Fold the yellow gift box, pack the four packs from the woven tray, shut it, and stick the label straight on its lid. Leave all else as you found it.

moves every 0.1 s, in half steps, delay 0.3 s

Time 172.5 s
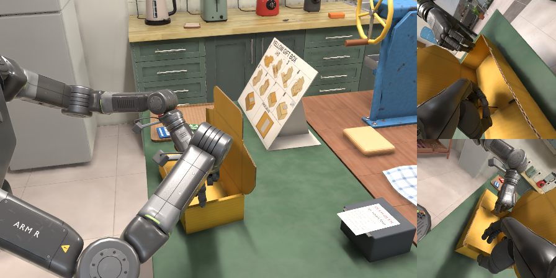C529 R490646445503600496482504598035t515522624i524572625m506572625r490540566l479539559e455620362 L484662496526596512454501589000t516463607i519447607m507455562r490457556l478458550e391623540

R505490527503536501500i500501500 L500460496498498501500t501504500i499496500r500501505l501503504
R504490526503536501500 L510460482492486502500t501504500i499495500m500500506l501502505
R504490526504536500500 L518462468486474504500t500508500i499492500m500500506r500501506l500501503
R504492526504536500500 L509466469481468504500t499512501i498486500r500501505l500500502
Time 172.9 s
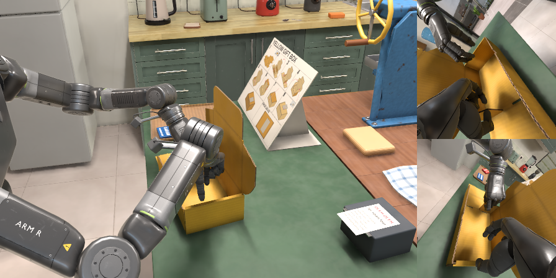C529 R491644451500600498508502600048t515516624i524578625m506579625r490540566l479539559e455621365 L484656496526596512454501589009t516471607i518438607m507456566r490458557l478459552e391622540

R504498523503534501500 L490472483480468502500m500500503r500502503l500500502
R501516518503526501500 L466478502480468502500t499505499r500500502
R499534514502516499500 L448482515481466504500t500501499m500500501l501500502
R497558507500508500500 L441484521481466504500r500500501
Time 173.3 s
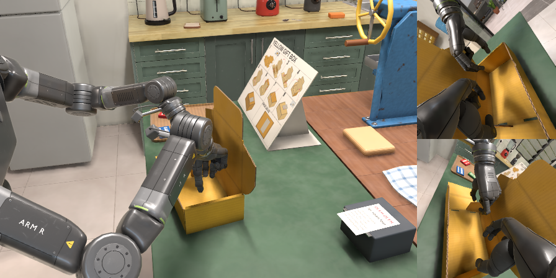C529 R493642457500600500534500594048t515515624i524578625m506579625r490540566l479539559e454622368 L486649491522597506439509578024t516480607i516427608m507456573r490459564l478461556e394622539

R498572501 L441484521481468504500l500500502
R501580497 L441486521481468504500
R501576497 L444486519483470503500l500500501
R498560497 L464492510489480502500
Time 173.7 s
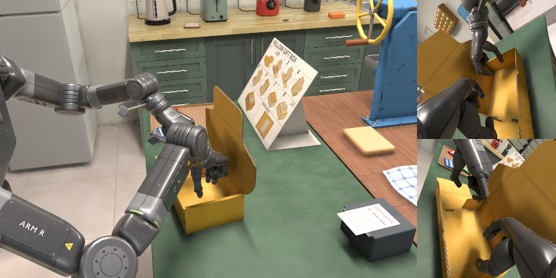C529 R493652460499600501544500590048t515515624i524578625m506579625r490540566l479539559e452626370 L475645494519598498421517559028t516482607i516423608m507456574r490460566l479461559e383623543

R497538499 L487496501
R499530498
R500530496
R499532494
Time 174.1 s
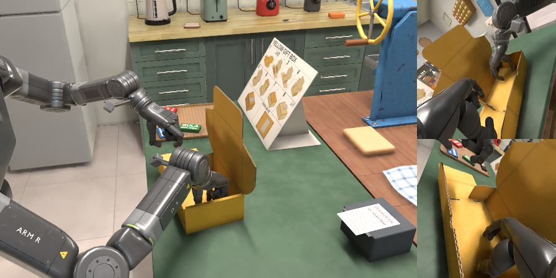C529 R493666460499600501544499590048t515515624i524578625m506579625r490540566l479539559e447631370 L466643497518598491412521542028t516482607i516423608m507456574r490460566l479461560e370622548

Rt501503500
Ri500499500
Rt501507500i500497500m500498500r500500499
Rt501512499i500495499m500496499r500500497l500500498
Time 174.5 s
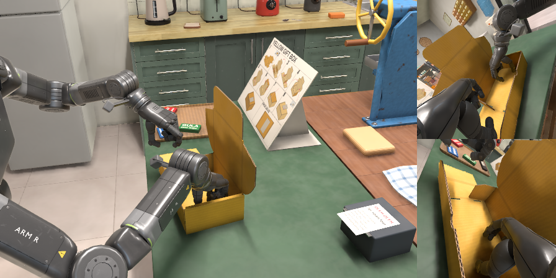C529 R493667460500600501544499590051t514513624i524578625m506578625r490540566l479539559e447632370 L465643497519598491412521543028t516482607i516423608m507456574r490460566l479461560e370622548

Rt501515499i499494499m500494499
Rr500500497l501500497 L504500500
Rt502512499i500497500m500499500r500500497 L507502500
Rt502510500i500500501m500502501r500500497l501501498
Rt501507500i500501501m500503501r500500497l500500498
Rt501506501m500503501r500501498l500500498
